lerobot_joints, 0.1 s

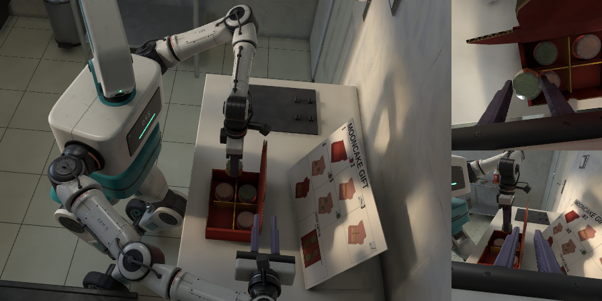R joints 89 31 -63 30 145 -111 -82, 554 -180 274, -25 93 -26, 97 26 0, 30. L joints 120 25 -108 109 112 -78 93, 397 76 102, 3 2 -100, 27 -96 -1, 56. Torso joints 255. Base. Camera 613 -734 1256, -18 58 -79, 94 34 4
{"right_j1.pos": 89.3, "right_j2.pos": 30.9, "right_j3.pos": -63.4, "right_j4.pos": 30.4, "right_j5.pos": 145.1, "right_j6.pos": -110.5, "right_j7.pos": -82.2, "right_grip.pos": 23, "left_j1.pos": 119.5, "left_j2.pos": 24.8, "left_j3.pos": -108.2, "left_j4.pos": 108.9, "left_j5.pos": 112.0, "left_j6.pos": -78.2, "left_j7.pos": 92.9, "left_grip.pos": 44, "t1.pos": 255.4, "forward.pos": 0.0, "left.pos": 0.0, "turn_left.pos": 0.0}

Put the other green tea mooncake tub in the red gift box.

{"right_j1.pos": 89.2, "right_j2.pos": 31.0, "right_j3.pos": -63.3, "right_j4.pos": 30.4, "right_j5.pos": 145.1, "right_j6.pos": -110.5, "right_j7.pos": -82.2, "right_grip.pos": 23, "left_j1.pos": 118.1, "left_j2.pos": 15.8, "left_j3.pos": -106.7, "left_j4.pos": 102.1, "left_j5.pos": 113.0, "left_j6.pos": -77.4, "left_j7.pos": 95.2, "left_grip.pos": 40, "t1.pos": 255.8, "forward.pos": 0.0, "left.pos": 0.0, "turn_left.pos": 0.0}
